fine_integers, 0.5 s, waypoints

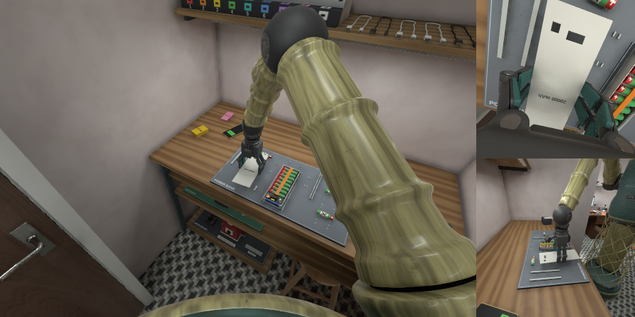R 842 -117 63, -3 -1 -100, -51 -86 3, 83. Base. Camera 133 -6 797, 72 -5 -69, -7 -100 0
84186,-11730,6264,30077,-8332,-389,8338,0,0,0

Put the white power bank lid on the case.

82500,-14110,7847,31155,254,-254,7765,-5,0,-2
